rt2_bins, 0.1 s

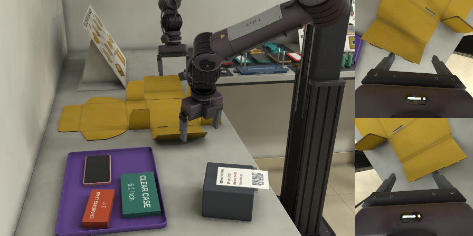R 363 -261 48, -2 27 -96, 93 -36 -12, 100. L 358 242 49, -1 -26 -96, -92 -38 11, 100. Base. Camera 580 1328 594, -13 -90 -42, -99 14 0

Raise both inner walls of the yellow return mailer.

0 129 132 132 139 129 128 23 128 124 133 116 128 128 23 128 128 128
